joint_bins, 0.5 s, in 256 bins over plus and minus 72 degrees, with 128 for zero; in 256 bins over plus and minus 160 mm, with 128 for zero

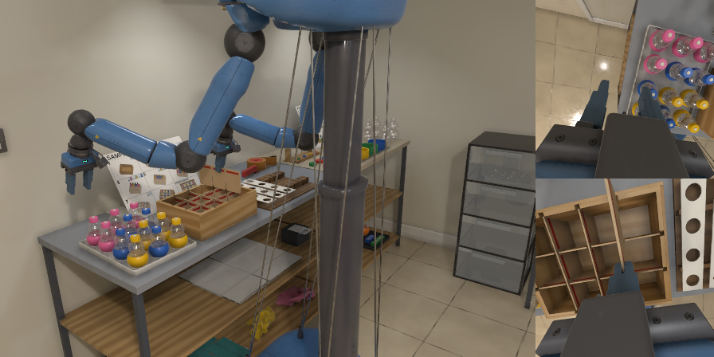R joints -22 5 104 -5 -94 21, 491 -74 201, 26 0 -97, 0 -100 0, 2. L joints 40 23 94 13 -101 -35, 520 519 291, 34 0 -94, 0 -100 0, 44. Torso joints 845. Base. Camera -754 1197 740, 58 -75 -32, -79 -61 -3

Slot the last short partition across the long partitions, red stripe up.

128 127 124 128 133 128 0 128 128 128 128 128 128 121 128 128 128 128
